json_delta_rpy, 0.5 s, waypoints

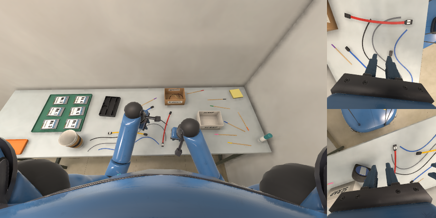R 327 -68 905, 14 13 -98, 9 99 14, 26. L 405 106 901, 15 -10 -98, -95 28 -18, 27. Base. Camera 97 1 1596, 51 1 -86, 2 -100 0

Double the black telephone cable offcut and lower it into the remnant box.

{"right": {"position": {"x": -31.8, "y": 6.3, "z": -7.7}, "rotation": {"roll": -2.1, "pitch": 1.1, "yaw": -1.1}}, "left": {"position": {"x": -23.4, "y": 10.7, "z": -9.4}, "rotation": {"roll": 2.1, "pitch": 1.4, "yaw": 7.5}}, "base": {"forward": -0.1, "left": 0.0, "turn_left": 0.0}}
